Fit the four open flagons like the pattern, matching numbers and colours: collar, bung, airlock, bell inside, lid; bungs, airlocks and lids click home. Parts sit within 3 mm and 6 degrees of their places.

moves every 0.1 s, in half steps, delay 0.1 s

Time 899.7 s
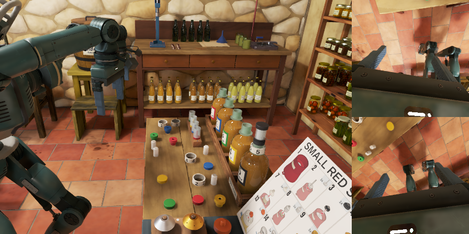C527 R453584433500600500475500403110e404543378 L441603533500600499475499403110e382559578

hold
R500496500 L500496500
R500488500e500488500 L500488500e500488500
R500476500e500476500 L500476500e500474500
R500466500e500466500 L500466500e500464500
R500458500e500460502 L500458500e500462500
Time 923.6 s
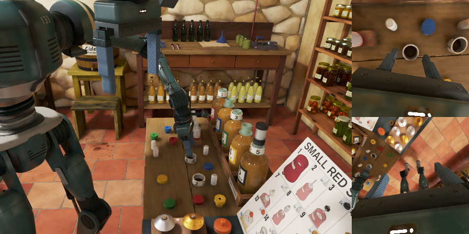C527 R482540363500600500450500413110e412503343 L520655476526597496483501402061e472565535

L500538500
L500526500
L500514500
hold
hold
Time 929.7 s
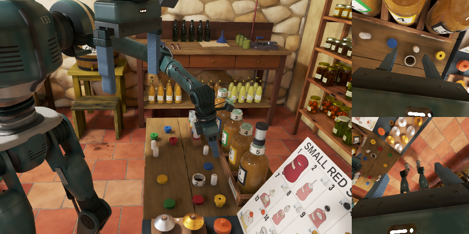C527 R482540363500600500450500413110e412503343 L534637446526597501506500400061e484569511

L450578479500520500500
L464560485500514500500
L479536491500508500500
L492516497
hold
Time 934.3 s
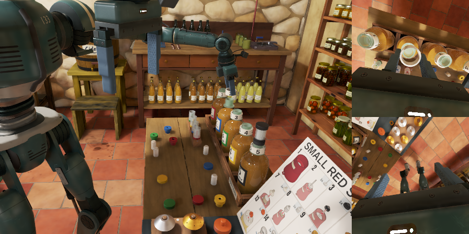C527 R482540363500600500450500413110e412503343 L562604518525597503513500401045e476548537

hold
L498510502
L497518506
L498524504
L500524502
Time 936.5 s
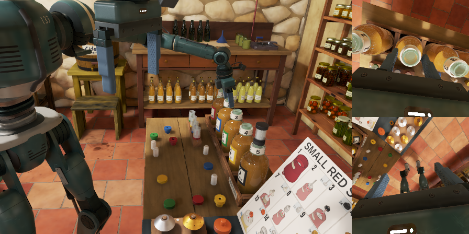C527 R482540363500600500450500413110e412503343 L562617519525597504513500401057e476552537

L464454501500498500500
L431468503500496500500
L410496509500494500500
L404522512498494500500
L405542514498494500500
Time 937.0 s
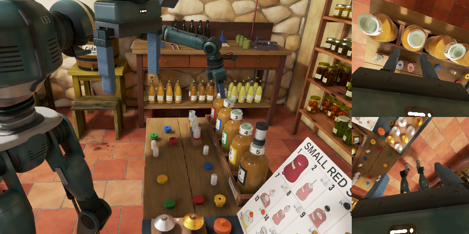C527 R482540363500600500450500413110e412503343 L546610520526596505517501401049e463541550

L409550515498494502500
L411554517500494502500
L415558517500494502500
L419562518500494500500e474480513
L421564518500494500500
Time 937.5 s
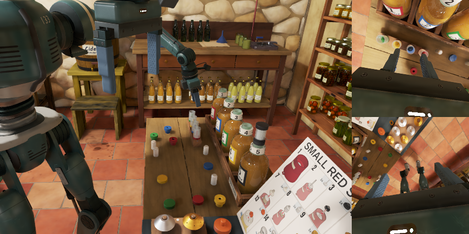C527 R482540363500600500450500413110e412503343 L522624525525597506523500403049e453531556

L423566516498494502500
L425568517498494502500
L429572517500494500500
L433572516500494500500
L448560511500494502500
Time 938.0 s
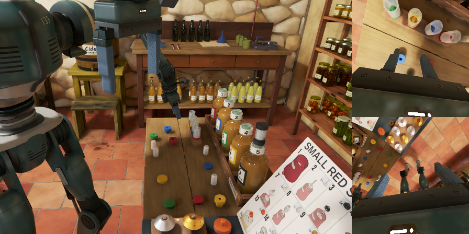C527 R482540363500600500450500413110e412503343 L501644530525596508529500404049e453532556

L467544506
L483524504
L496508501
hold
hold
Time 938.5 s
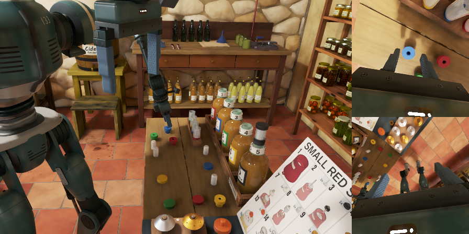C527 R482540363500600500450500413110e412503343 L495652531524597508531500405049e454535556

hold
hold
L499514504
L497526506
L498530504
L498528502
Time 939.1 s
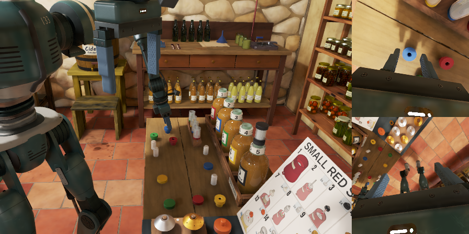C527 R482540363500600500450500413110e412503343 L495656532524597508531500405049e456538555

L500520500
L500510500
hold
hold
L500500500500500500484
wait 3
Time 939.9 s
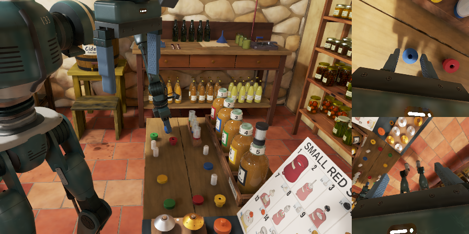C527 R482540363500600500450500413110e412503343 L495659532524597508531500405049e457540554

hold
hold
hold
hold
L500498500500500500491
L504480499
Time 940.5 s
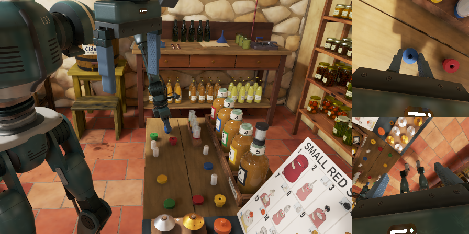C527 R482540363500600500450500413110e412503343 L495659532524597508531500405035e457540554

L512458498
L531436494500502498500
L552422491500504498500
L564416488500504500500
L568418487500506500500
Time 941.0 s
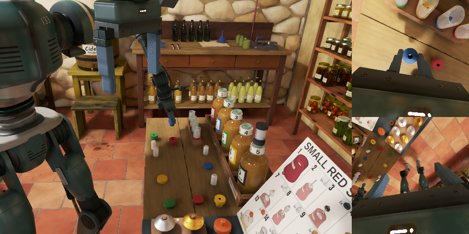C527 R482540363500600500450500413110e412503343 L503644530525596508529500404034e453531556

L572420487500506500500
L574422487500504500500
L576426486500504500500
L579430484500504500500
L583432484502504500500
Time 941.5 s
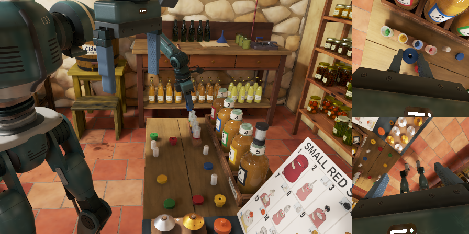C527 R482540363500600500450500413110e412503343 L523622526525597506524500403034e454532556

L585436485502504498500
L587440483500504498500
L591444483500504498500
L595454482500504498500e563546452
L595468482502504500500e566540438
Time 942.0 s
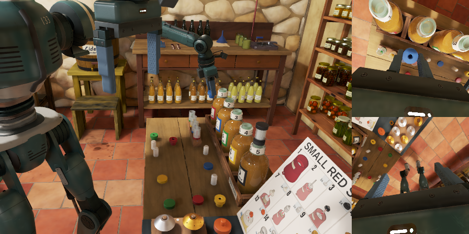C527 R482540363500600500450500413110e412503343 L547605522525597505520499402034e467544547

L574490485502504500500
L547508492
L522508499
L506502499
hold
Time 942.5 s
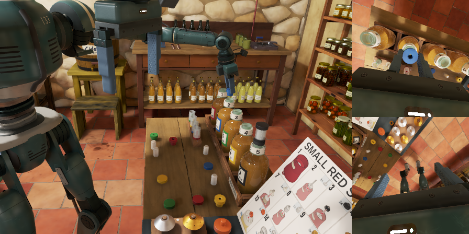C527 R482540363500600500450500413110e412503343 L562603519525597504518500402034e476549538

hold
L500510502
L500518502
L500522500
L500520500
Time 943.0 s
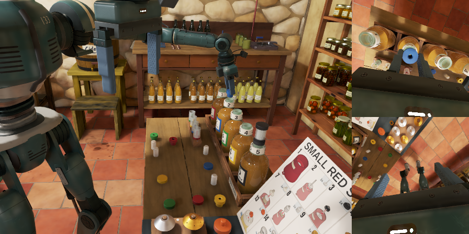C527 R482540363500600500450500413110e412503343 L562606519525597505518500402034e475549537

L498522500
L500522498
L500520498
L500520500
L500524500
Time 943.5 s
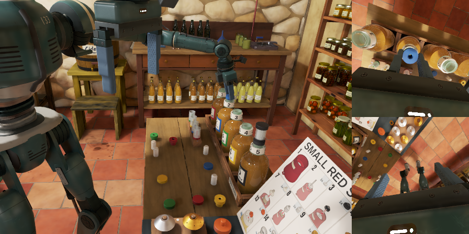C527 R482540363500600500450500413110e412503343 L562611519525597505518500402034e476551537

L498536502499500504500
L498548504
L496558503
L496558503501502508500
hold
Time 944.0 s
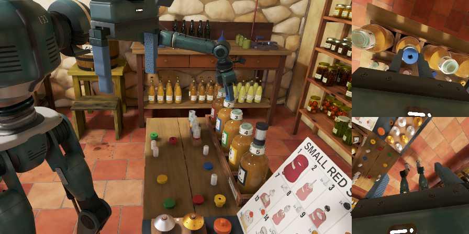C527 R481539362501600500450501413110e412503343 L562611519527596504518499402034e476551537

hold
hold
L498532502501502506500
L500510500502500502509
L500502498502500502500
L500500500502500502513
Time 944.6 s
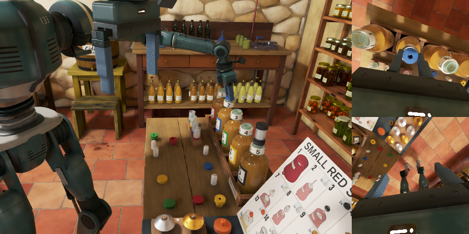C527 R482540363500600500450500413110e412503343 L562611519526596504518499402035e475551537

hold
hold
hold
L498496500
L494478499
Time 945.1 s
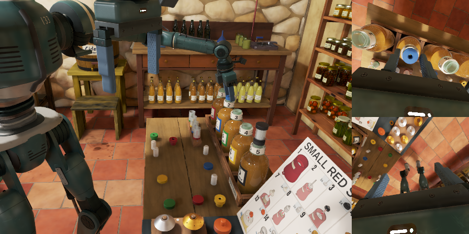C527 R482539363500600500450500413110e412503343 L561611519525597505518500402047e475551537

L484462498
L450474498500500500503
L418498495
L404520494
L402532493
